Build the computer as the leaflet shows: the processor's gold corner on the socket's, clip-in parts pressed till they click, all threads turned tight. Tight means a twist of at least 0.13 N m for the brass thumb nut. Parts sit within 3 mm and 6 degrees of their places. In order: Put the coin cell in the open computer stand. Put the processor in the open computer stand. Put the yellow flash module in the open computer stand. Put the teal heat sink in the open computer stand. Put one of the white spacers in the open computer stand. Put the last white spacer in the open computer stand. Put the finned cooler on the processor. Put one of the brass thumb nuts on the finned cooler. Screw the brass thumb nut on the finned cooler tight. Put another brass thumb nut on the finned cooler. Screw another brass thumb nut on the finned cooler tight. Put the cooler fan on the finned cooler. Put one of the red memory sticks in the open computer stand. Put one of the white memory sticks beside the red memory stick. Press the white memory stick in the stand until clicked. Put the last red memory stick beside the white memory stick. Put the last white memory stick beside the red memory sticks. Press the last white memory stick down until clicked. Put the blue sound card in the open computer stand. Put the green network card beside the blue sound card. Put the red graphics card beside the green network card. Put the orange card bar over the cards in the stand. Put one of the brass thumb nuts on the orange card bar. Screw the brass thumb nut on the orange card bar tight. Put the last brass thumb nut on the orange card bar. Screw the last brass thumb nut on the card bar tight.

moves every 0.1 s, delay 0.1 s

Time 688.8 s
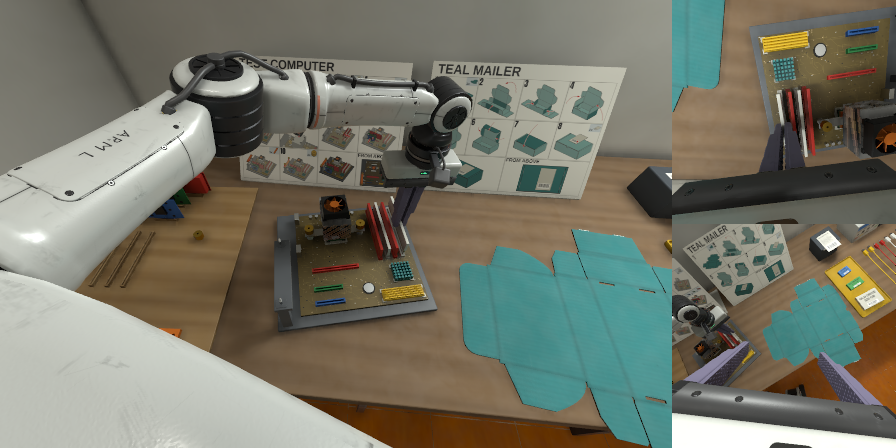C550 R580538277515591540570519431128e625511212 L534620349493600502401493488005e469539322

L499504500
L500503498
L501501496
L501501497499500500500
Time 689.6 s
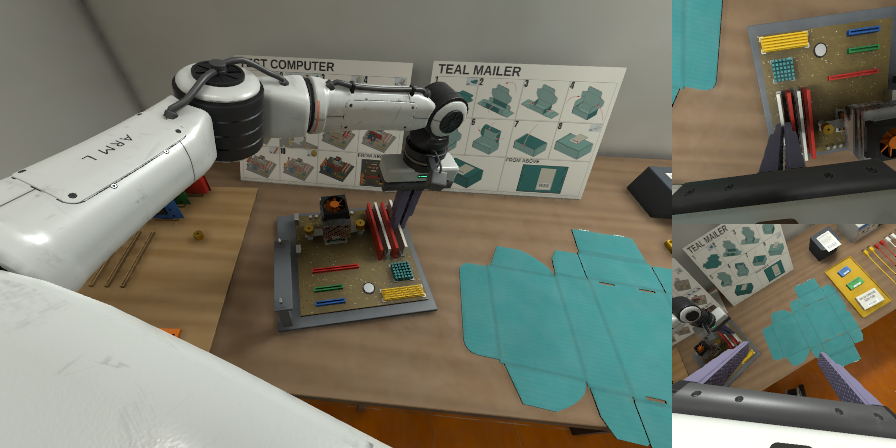C550 R580538277515591540570519431128e625511212 L534622349493600500401493488005e470541322

hold
L501500500499500500500
hold
hold
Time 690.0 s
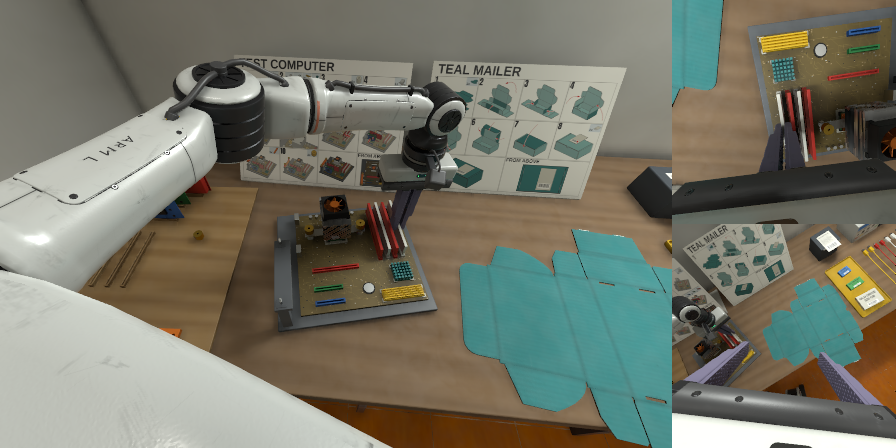C550 R580538277515591540570519431128e625511212 L534622349493600499401493488005e470541322

L500500500
L500500500500500499510
L502500500500500500506
L503500501
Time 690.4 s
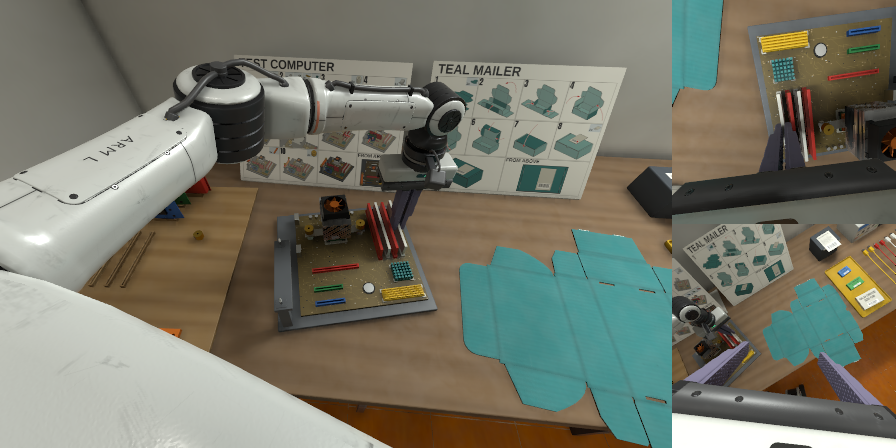C550 R580538277515591540570518431128e625511212 L534622349493600499401493487005e470541322

hold
L500499500
L499495500e499492501
L500491500e499491501
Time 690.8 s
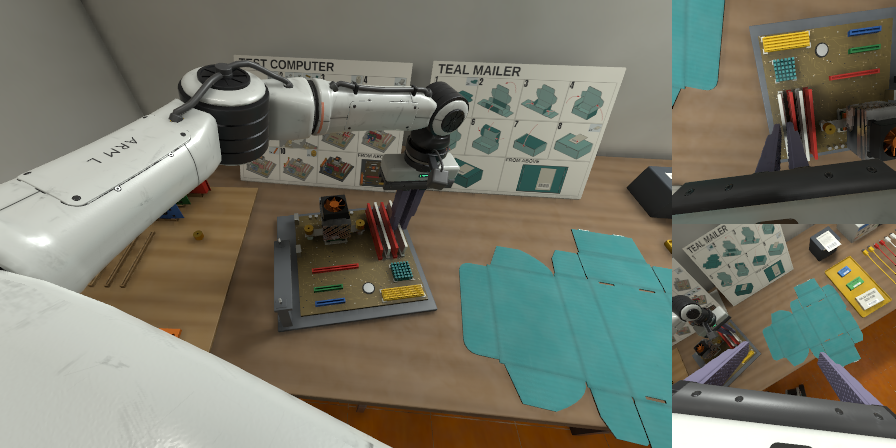C550 R580538277515591540570519431128e625511212 L534622349493600499401493488011e471541322

L500490500
L500490500500500499500
L498494501501500496500
L496498501501500493500
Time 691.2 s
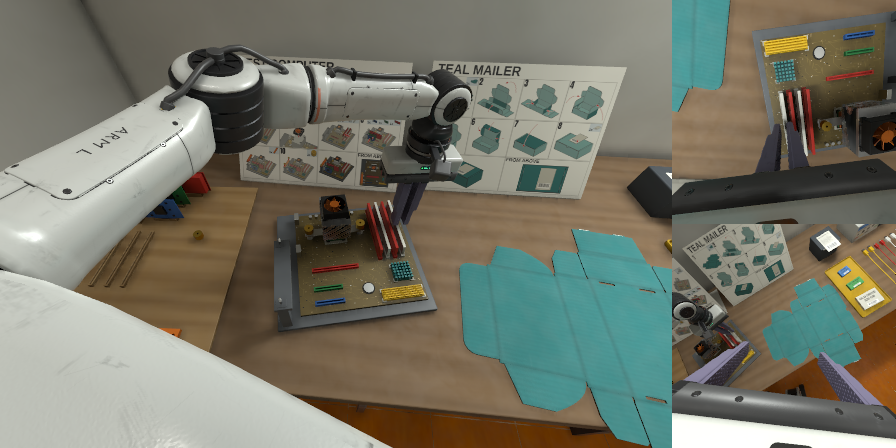C550 R580538277515591540570519431128e625511212 L534618349495600500401495488011e468538323

L497500501
L499500500500500498500
hold
L500500500500500500489
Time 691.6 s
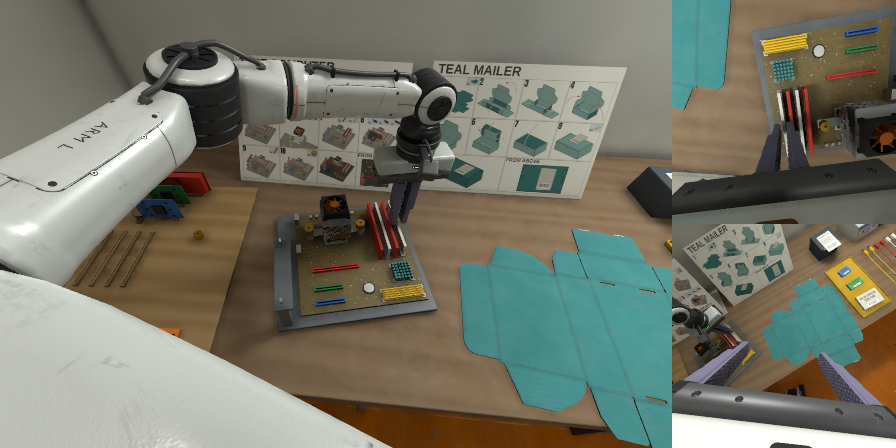C550 R580538277515591540570519431128e625511212 L533618349500600500401500488011e463538324

hold
hold
hold
hold
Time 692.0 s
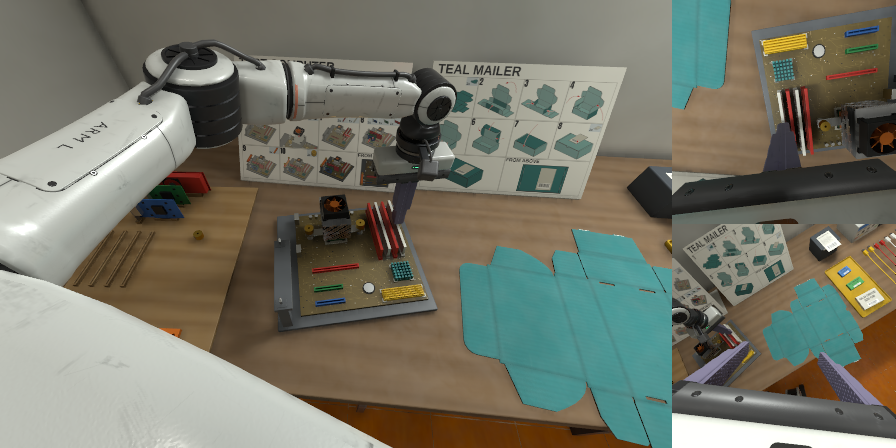C550 R580538277515591540570519431128e625511212 L533618349500600500401500488000e463538324

L500502500
L500504500
L500505500
L500505500
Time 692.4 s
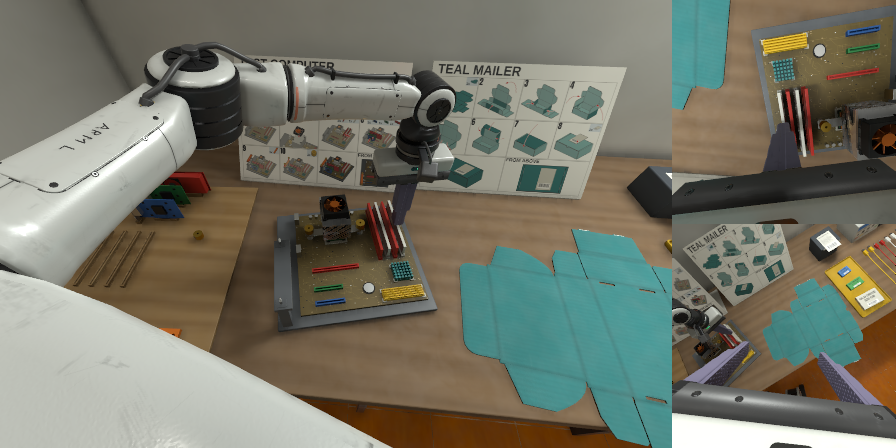C550 R580538277515591540570519431128e625511212 L533619349500600500401500488000e463538324

hold
hold
hold
L500505500
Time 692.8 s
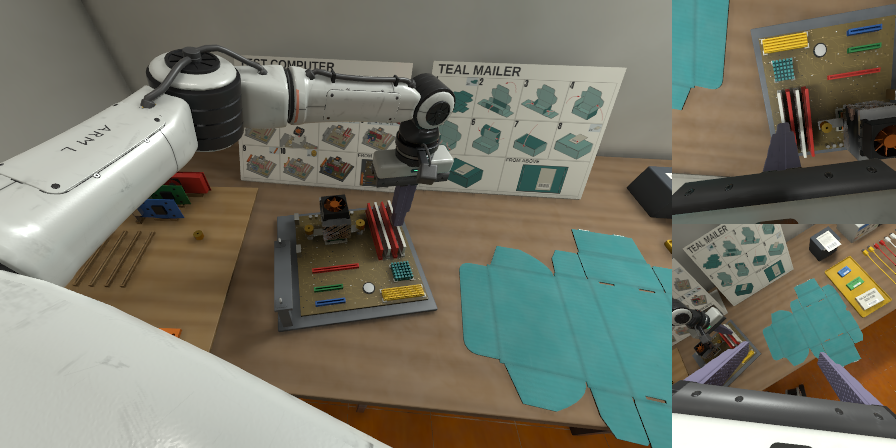C550 R580538277515591540570519431128e625511212 L533619349500600500401500488000e464539324

L500508500
L499511500
L499514500
L499517500
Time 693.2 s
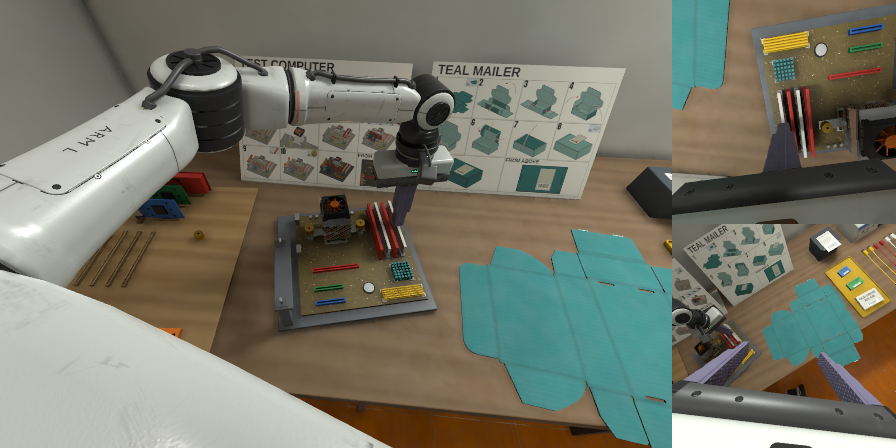C549 R580538277515591540570519431128e625511212 L534620350501600501401501487000e464539325

L498519500
hold
hold
L498515500
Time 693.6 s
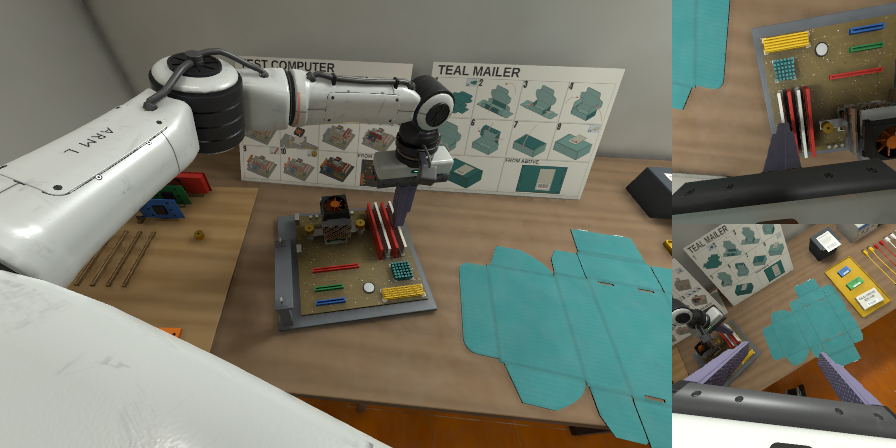C549 R580538277515591540570519431128e626511213 L534620350501600501401501488000e464540325

L498510500
L498506500
L499503500
L499502500
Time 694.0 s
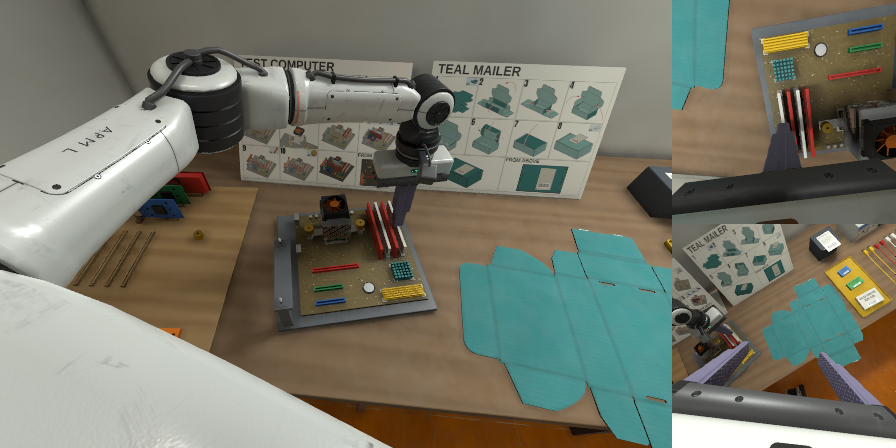C550 R580538277515591540570519431128e625511212 L534619349500600500401500488000e464539324

hold
hold
L498487500500499500500
L494471500500498500500e491482503
L484461502500495500500e480476504
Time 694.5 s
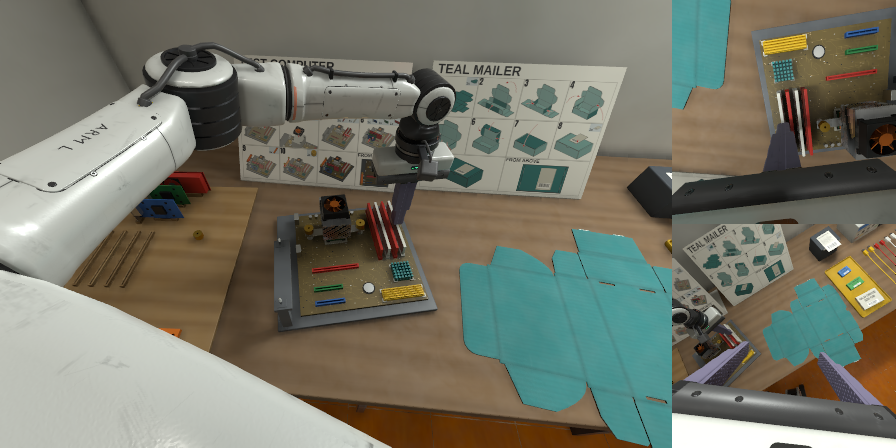C550 R580538277515591540570519431128e625511212 L532614349500600500401500486000e461536325

L472462502500492500517e470476505
L465470503500490500500e466483505
L464479503499489500500e465489503
L462487503499488500500e463493501
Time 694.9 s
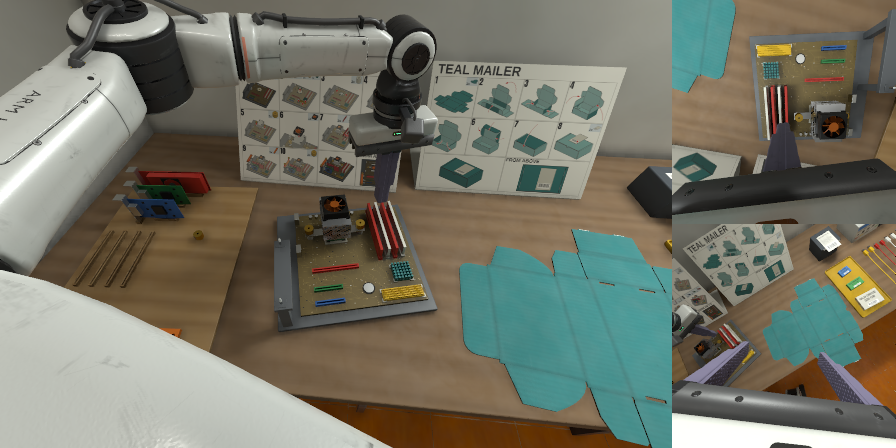C550 R580538277515591540570519431128e625511212 L519601351501600501404501472000e447528327

L459491503499488501500e463494499
L454493504500487501500
L450496504500485500500
L446498505499484500500
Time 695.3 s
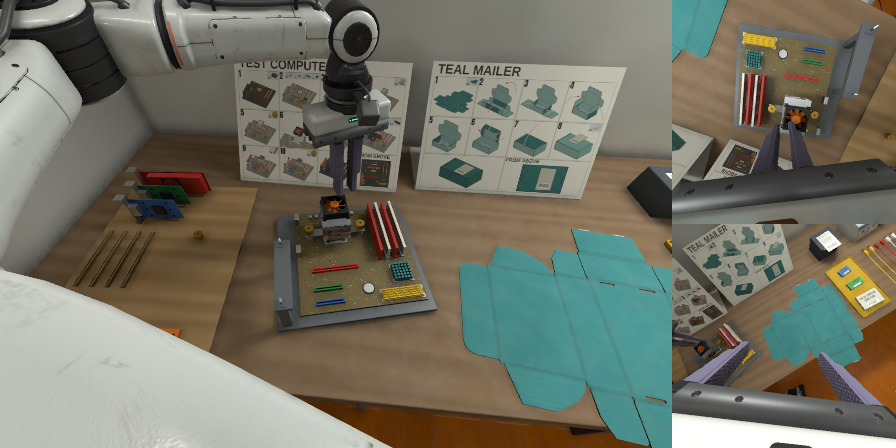C550 R580538277515591540570519431128e625511212 L499597352501600501412501453017e428527326

L444499505499483501500
L443500505500482501500e455500484
L442500505500482500500e456500481
L441501505499483500500e457503478
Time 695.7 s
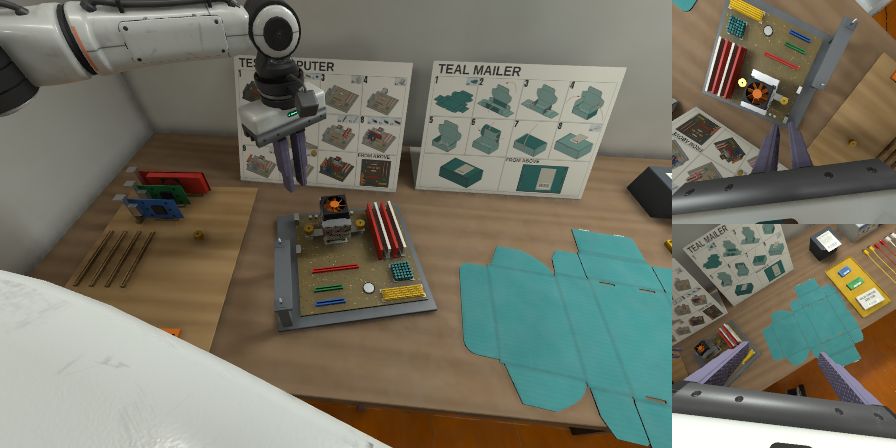C550 R580538277515591540570519431128e625511212 L474597355501600501427501432017e407527319

L441501505499483501500e460504476
L442501505500483501500e465505476
L443500505500483501500e468505475
L442500505500482500500
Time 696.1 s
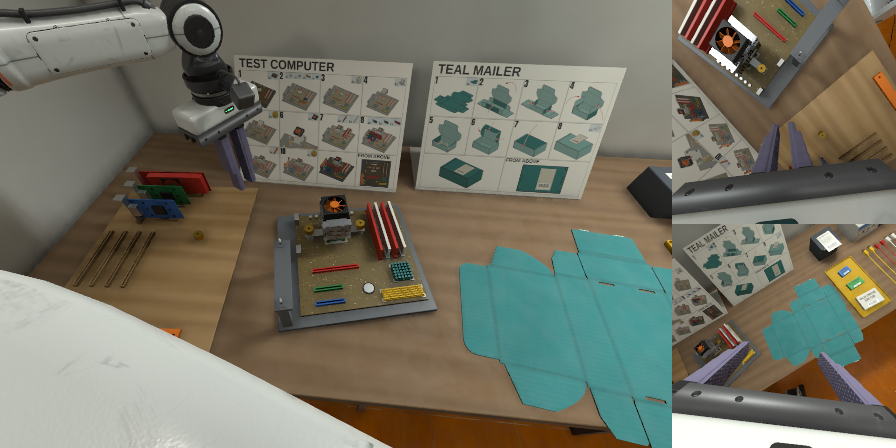C550 R580538277515591540570519431128e625511212 L449597357501600501447501415017e391529308

L443500505499482500500
L446501504499484501500
L450502504500485501500
L455503504500487501500
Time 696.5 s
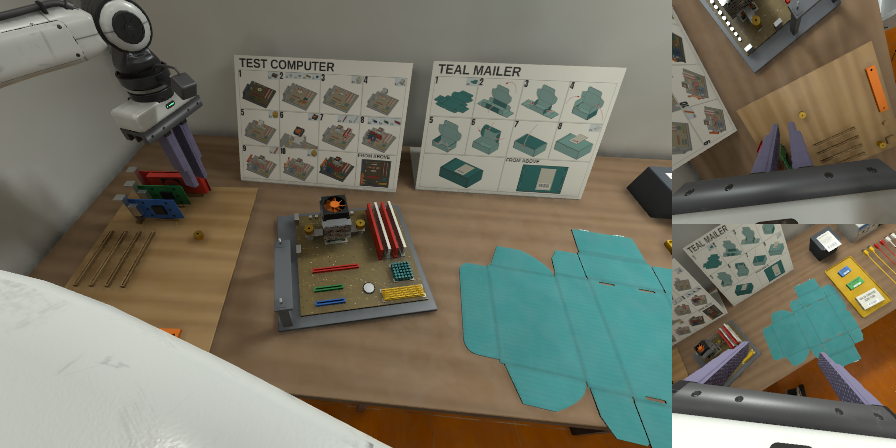C550 R580538277515591540570519431128e625511212 L428597359501600500467500406017e383532300

L457504504500488501500
L456507504500487500500
L455510504500486500500
L464517503500489501500
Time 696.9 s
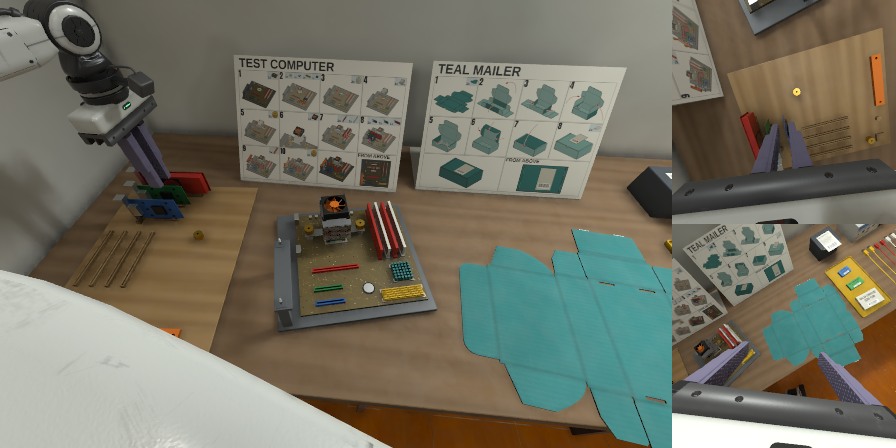C550 R580538277515591540570519431128e625511212 L406600361501600500489500401017e377534292

L477521502500493501500
L489515501
hold
hold
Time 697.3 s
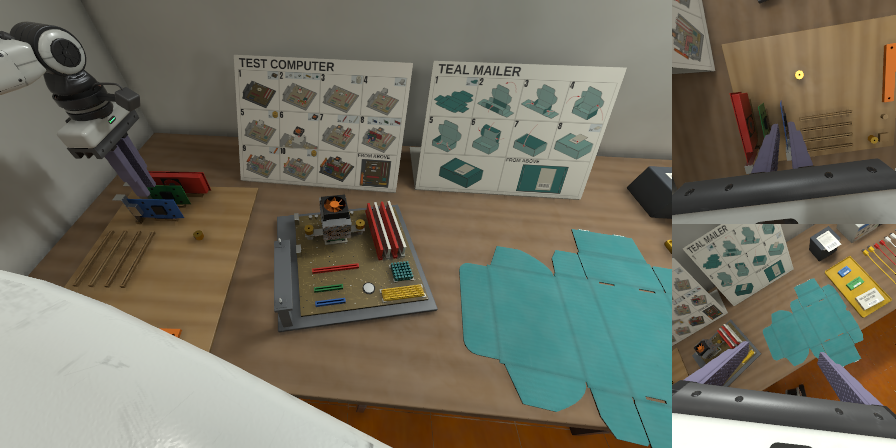C550 R580538277515591540570519431128e625511212 L400606362500600500496500400017e376535290

hold
L500510501501499500500
L500521501
L500524500
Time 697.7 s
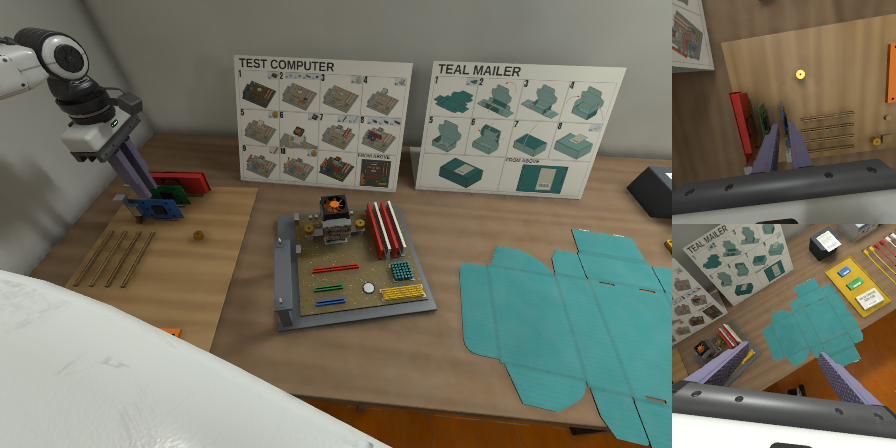C550 R580538277515591540570519431128e625511212 L400609362500600500497500400017e376535290

L500521500
L500512500
hold
hold
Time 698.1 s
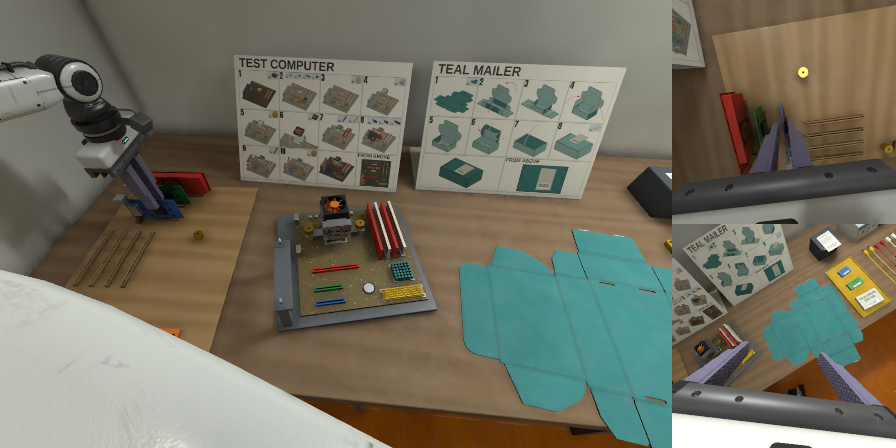C550 R580538277515591540570519431128e625511212 L400616362500600500496500400017e376536291

L500500500500500500483
hold
hold
hold
hold
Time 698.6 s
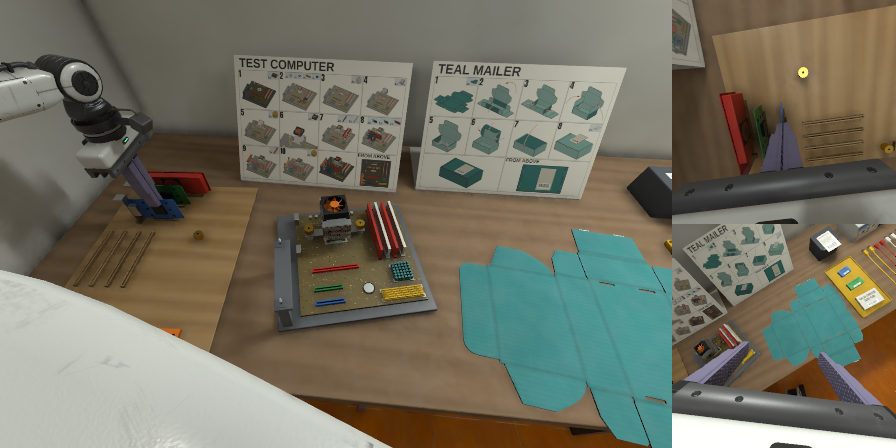C550 R580538277515591540570519431128e625511212 L400616362500600500496500400000e376536291

hold
L500498500
L500487500
L500478500
L500483500
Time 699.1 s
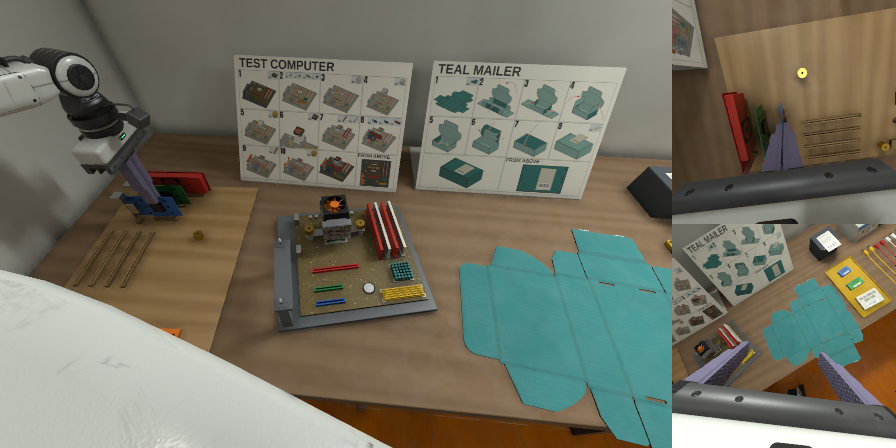C550 R580538277515591540570518431128e625511212 L400613362500600501496501400000e376536291

L500494500
hold
hold
L501484500
L501467500
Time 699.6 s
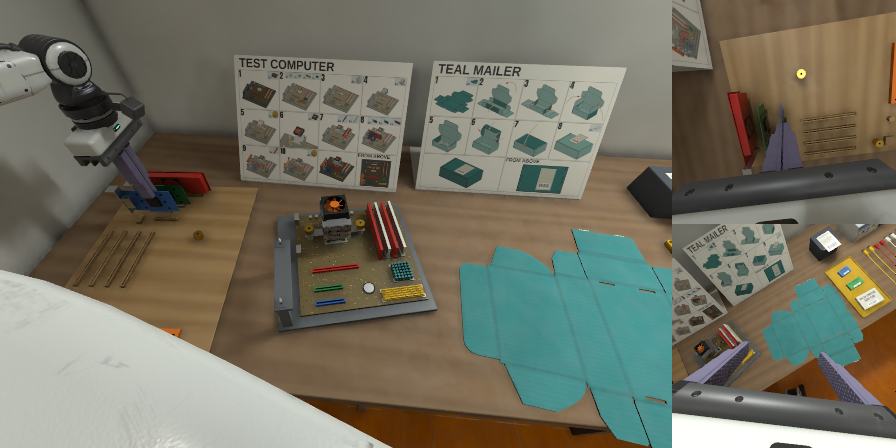C550 R580538277515591540570519431128e625511212 L400609361500600500496500400000e376535290

L500454500
L501449499
L506450497
L513457493
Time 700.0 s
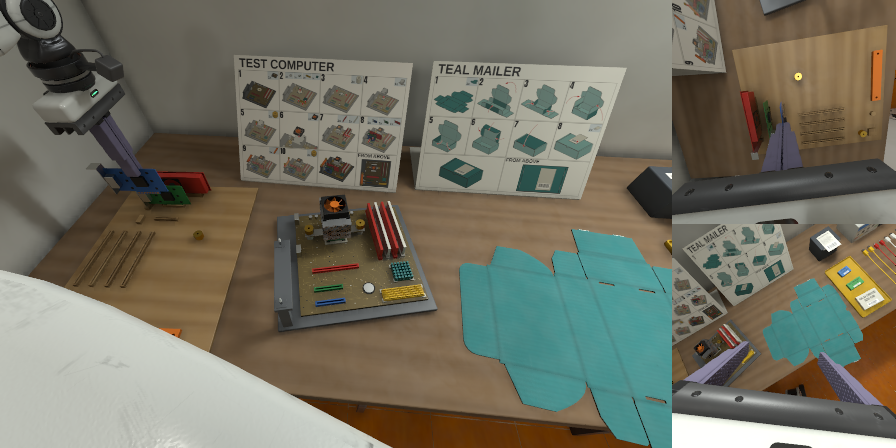C550 R580538277515591540570518431128e625511212 L400589362500600501497501400000e377533291

L522468488500499501500e503492503
L532478483500498501500
L541489478499498500500
L547497475499498500500
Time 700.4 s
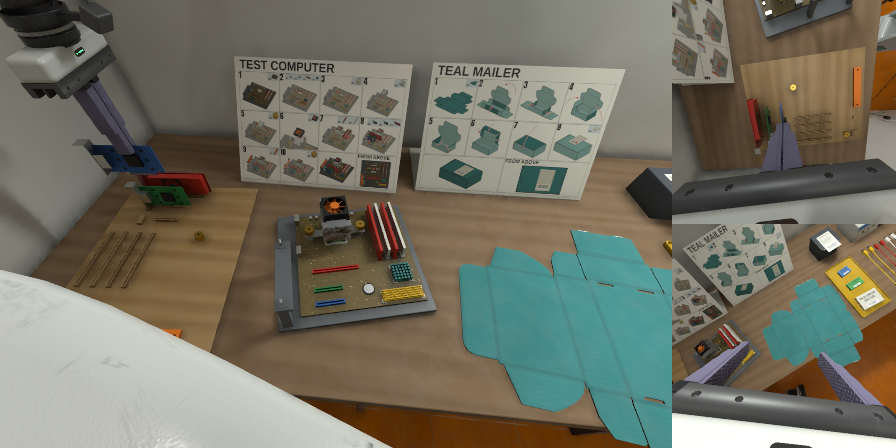C550 R580539277515591540570518431128e625511212 L409578357499600501498501400000e377532292

L550500473499498500500
L550501473499497499500
L551501473e509493511
L551501473499498499500e512488514
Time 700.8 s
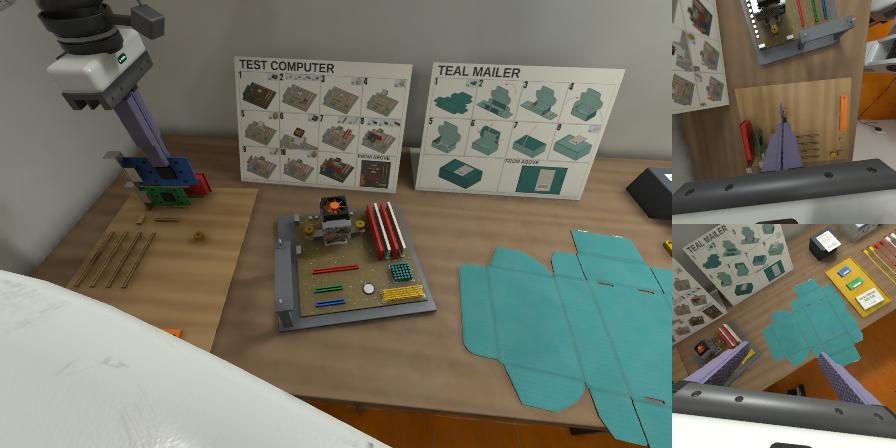C550 R580539277515591540570518431128e625511212 L432577344499600501502501400000e380530296

L551500473500497499500e516490518
L551500472e519489520
L552501472499498499500
L552500473499497499500
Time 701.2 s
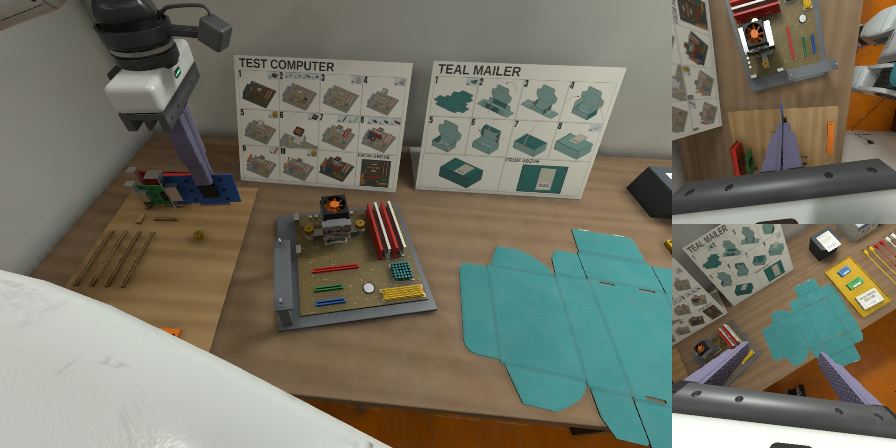C550 R580538277515591540570518431128e625511212 L454576332499600501505501400000e389524305

L551500473
L551501473499498499500
L552501473499497499500e543484524
L551501473e545483521
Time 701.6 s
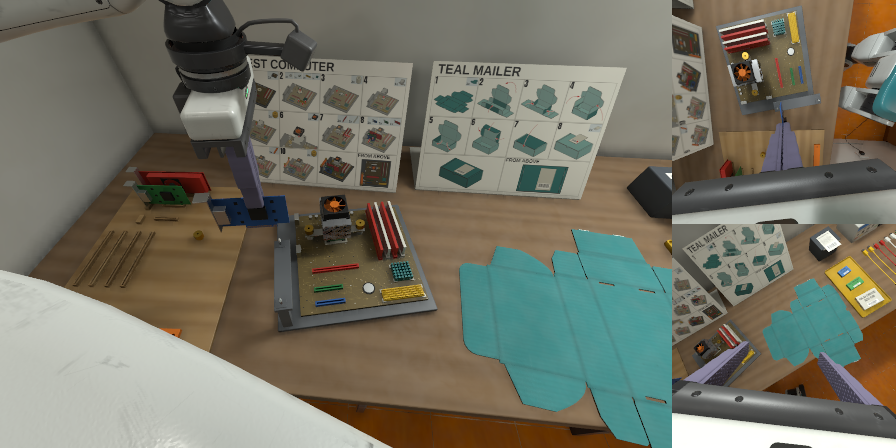C550 R580538277515591540570518431128e625511212 L476576320499600500509501400000e405518316

L546505475500498499500e544487517
L540511479499498499500e540494514
L530519485
L520525490500499499500
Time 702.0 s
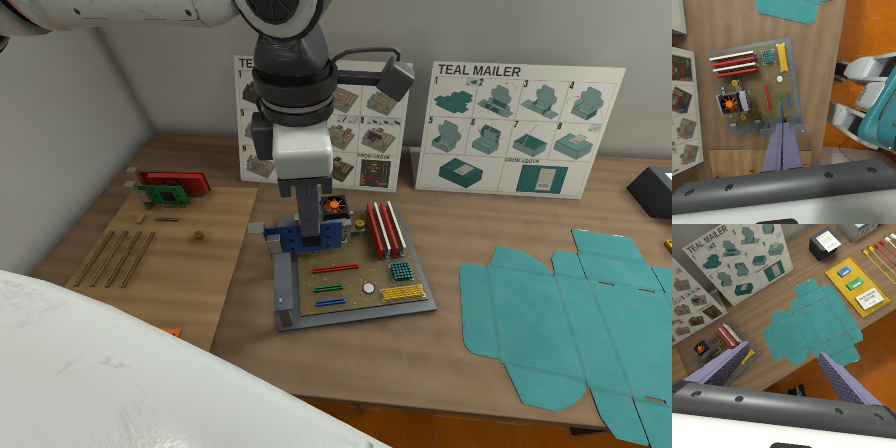C550 R580538277515591540570518431128e625511212 L495580309499600500512500401000e423515322

L511532494
L505537497
L502541500
L500542500e502519504
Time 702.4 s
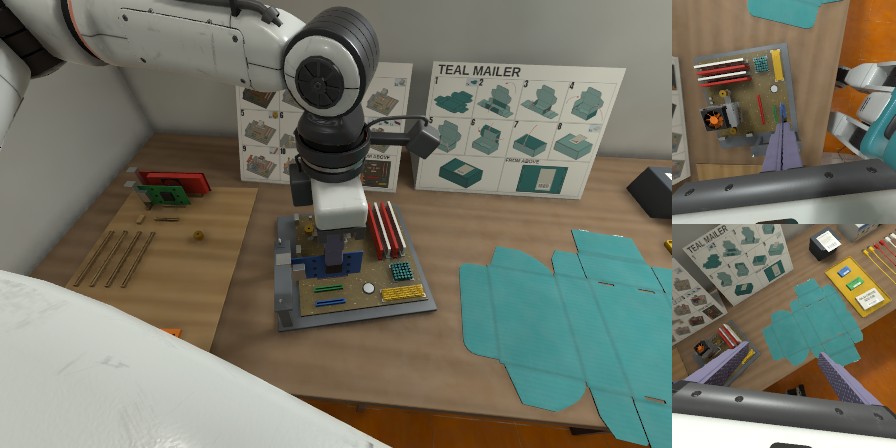C550 R580538277515591540570519431128e625511212 L499595307499600500513500401000e427522325

L500537500e501516503
L500529500e502512502
L500516500
L500504500500500500500
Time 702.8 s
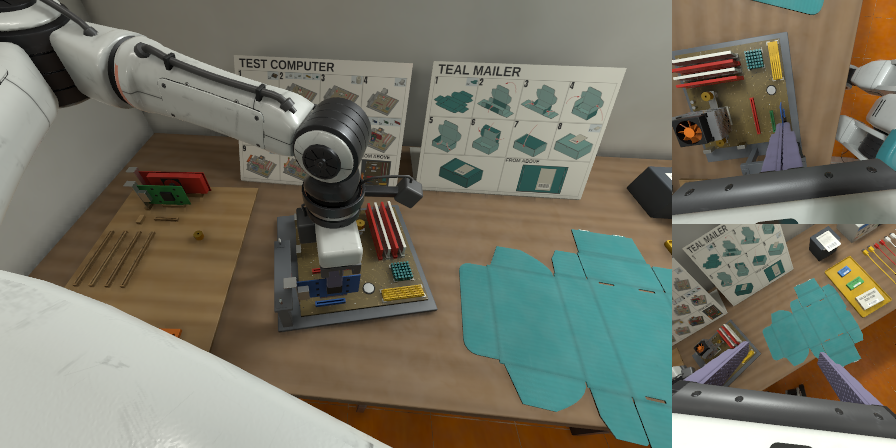C550 R580538277515591540570519431128e625511212 L499608307500600500513500401000e428527326

hold
hold
hold
hold
L499501500500500499500
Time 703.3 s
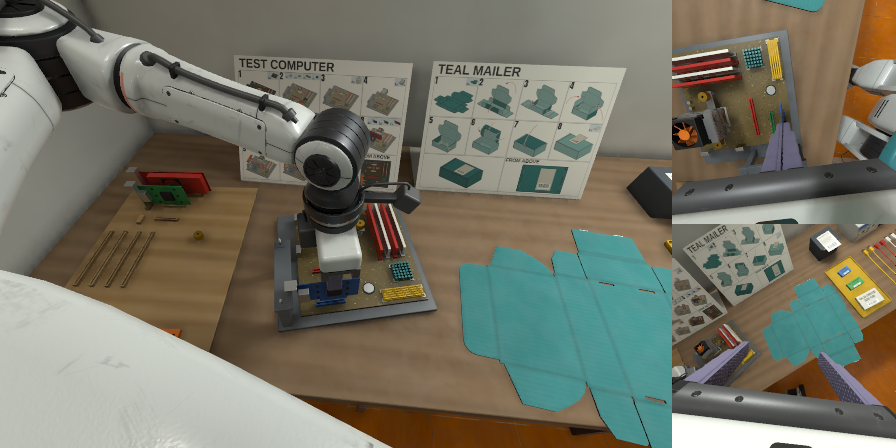C550 R580538277515591540570519431128e625511212 L499610307500600500513500401000e428527326

L497502500500500498500
L496502500500500497500
L497502500500500497500
L498503500500500497500
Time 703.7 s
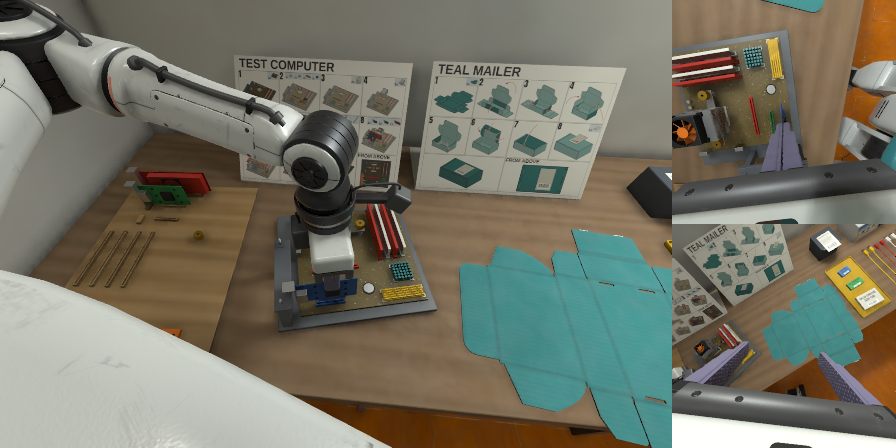C550 R580538277515591540570519431128e625511212 L498610307504600500513500401000e424528325

L498504500
L498505500500500499500
L498505500
L497504500
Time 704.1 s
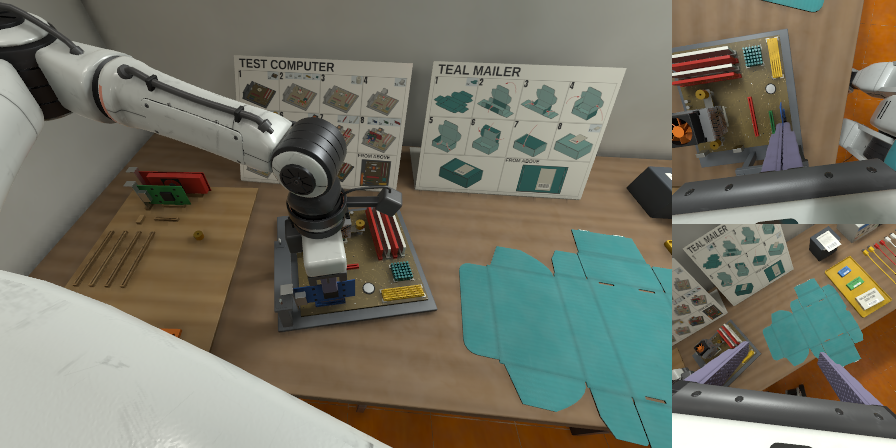C550 R580538277515591540570519431128e625511212 L497612307506600500513499401000e422530324

L496501500
L496501499
hold
L497502499500500503500
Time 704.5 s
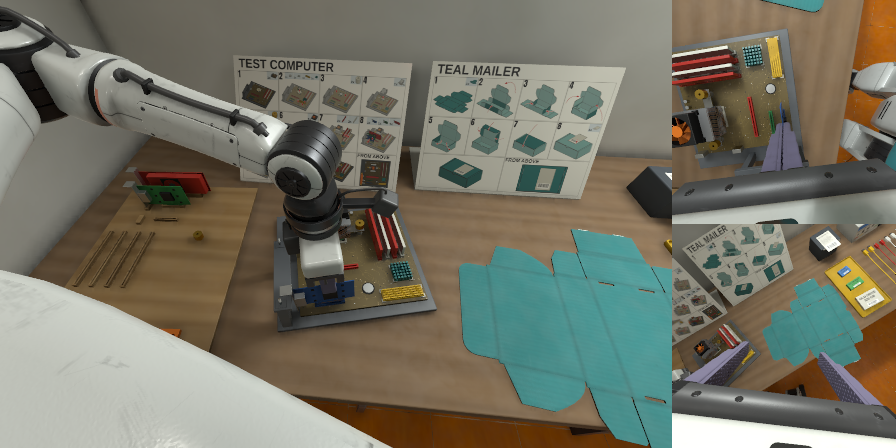C550 R580538277515591540570519431128e625511212 L497613307507600500513499401000e421530324

L498503500500500504500
L499504500500500505500
L500504500499500504500
L501503500499500503500
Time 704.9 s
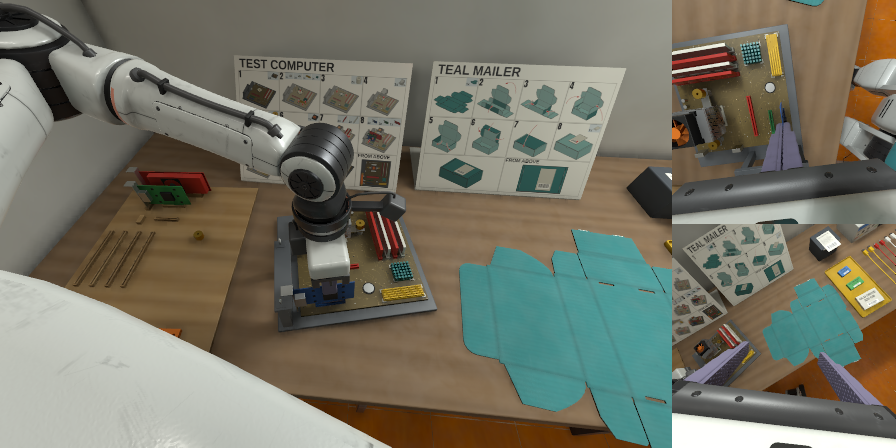C550 R580538277515591540570519431128e625511212 L497613307502600500513500401000e424530325

L501503500
L500503500
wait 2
L500506500
L500509500
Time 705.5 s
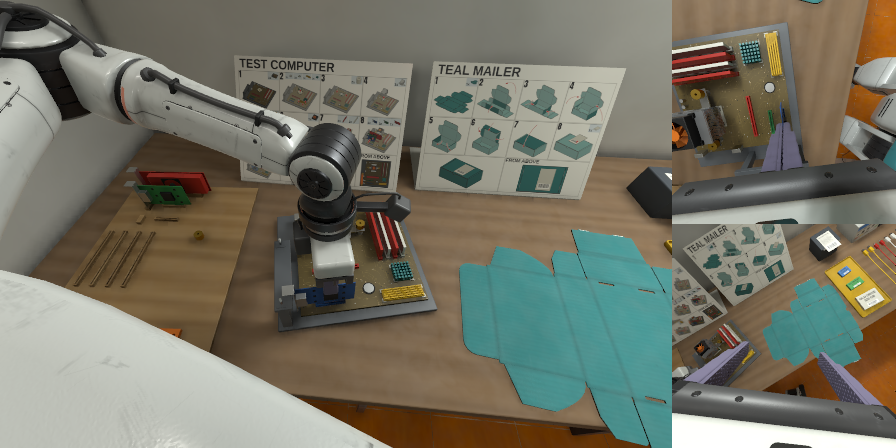C550 R580538277515591540570519431128e625511212 L498614307500600500513500401000e426530326

L500511500
L500514500
L500517500
L500519500
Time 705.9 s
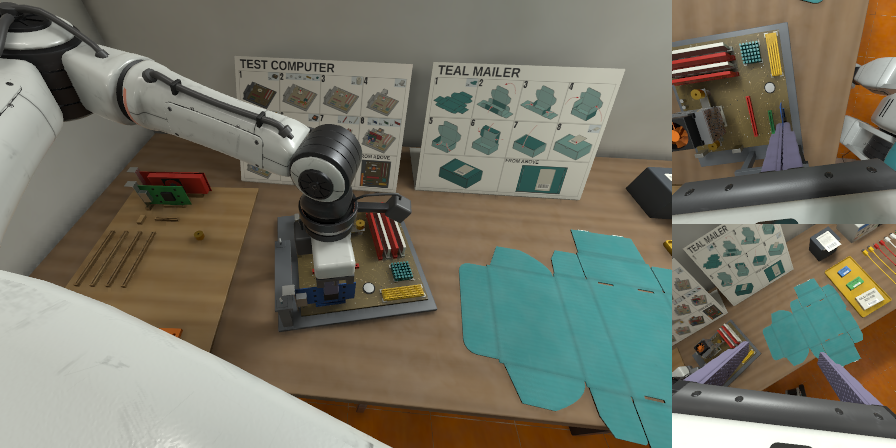C549 R580538277515591540570519431128e625511212 L498614307500600500513500401000e427530326

L500519501
L500518501
L500514500
L500508500
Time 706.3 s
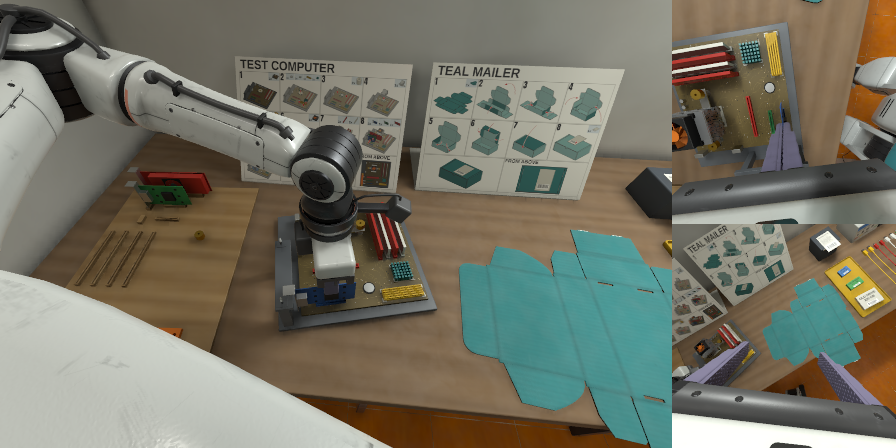C549 R580538277515591540570519431128e626511213 L498614308500600500513500401000e427531326

L500503500
L500498500
hold
L500497500
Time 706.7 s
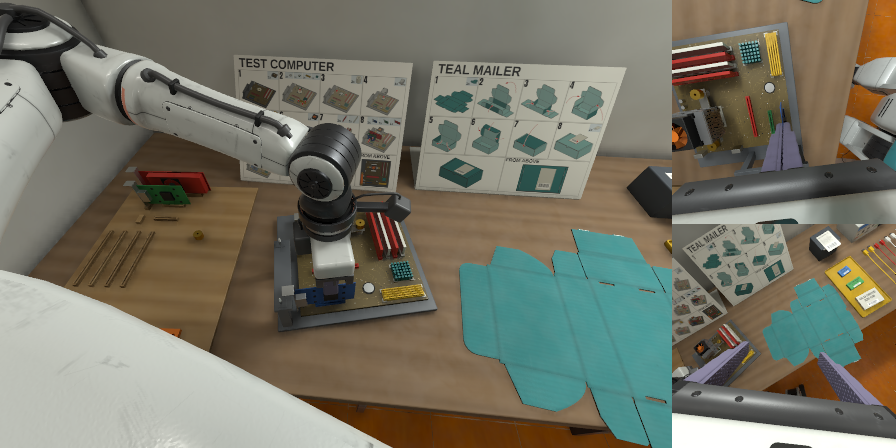C550 R580538277515591540570519431128e625511212 L497614307500600499513499401000e426530325

hold
hold
L500497500500500500512
hold
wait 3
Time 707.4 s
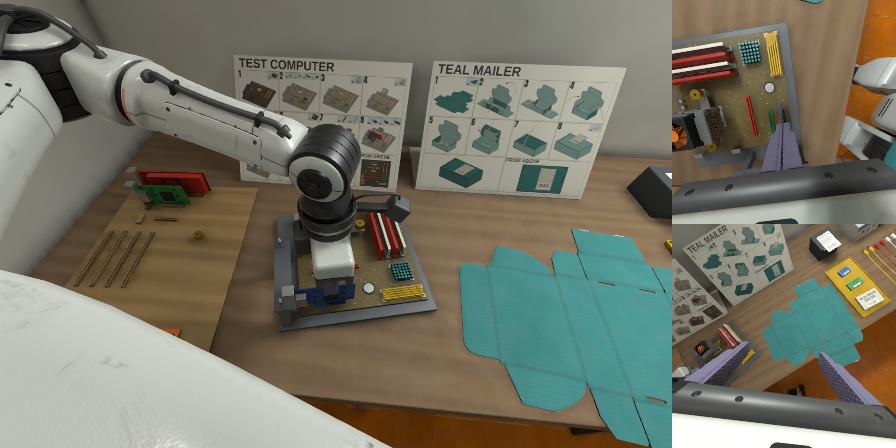C550 R580538277515591540570519431128e625511212 L498613307500600500513500401013e426530325

L499501500
L499493501
L498478501
L487470508e482482493
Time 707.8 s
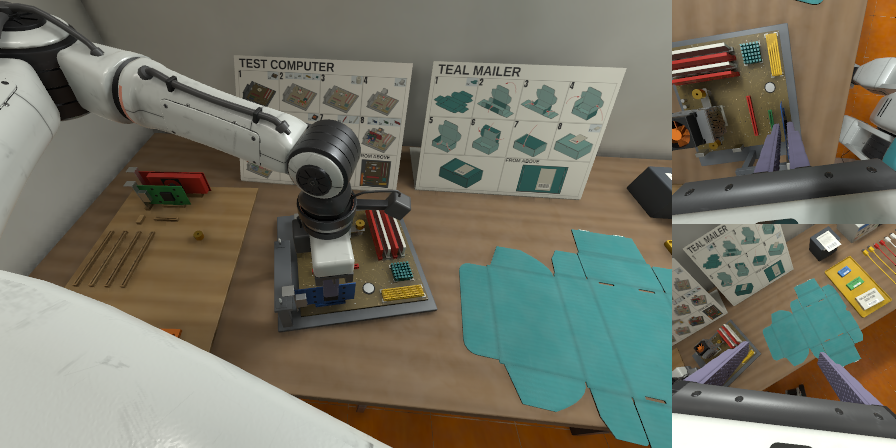C550 R580538277515591540570519431128e625511212 L497610307500600499513499401013e425528325

L469472521500502500500
L459480527500502500505
L461489525500502500500
L465496523500502501500
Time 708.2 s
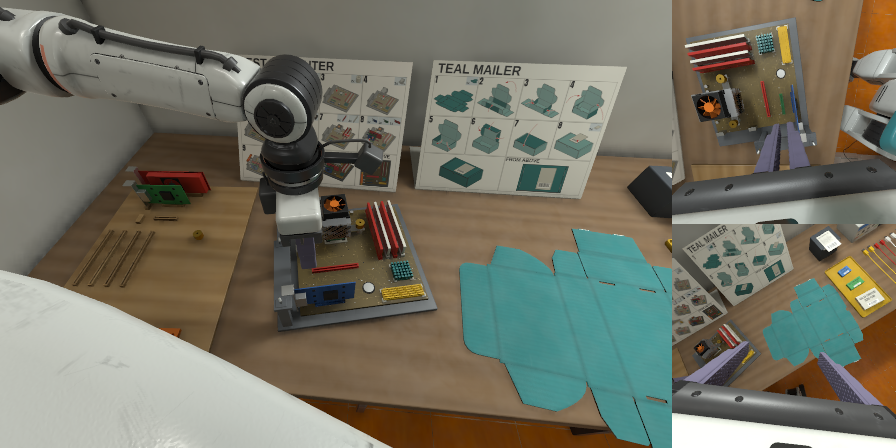C550 R580538277515591540570519431128e625511212 L484599316501600500511500401013e407525318

L464498524
L460498527500502501500
L456499529e469503477
L454500531501502500500
